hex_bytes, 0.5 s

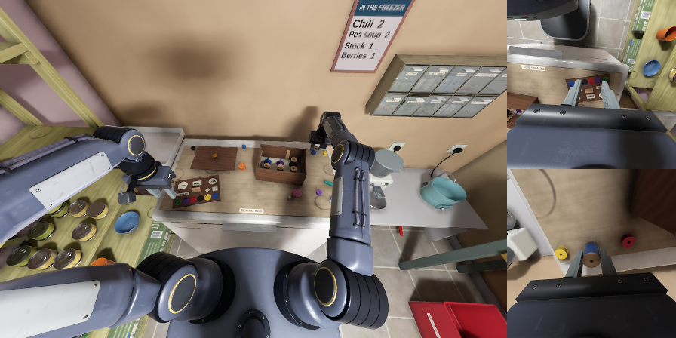R 344 689 653, 2 99 14, -99 0 14, 31. L -278 475 256, 1 100 0, -100 1 4, 38. Base. Head 2 53. Camera 737, 0 80 60, 100 0 0

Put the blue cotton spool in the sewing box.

82890F6177F38087ABC17800800800800800800A81800800800800800
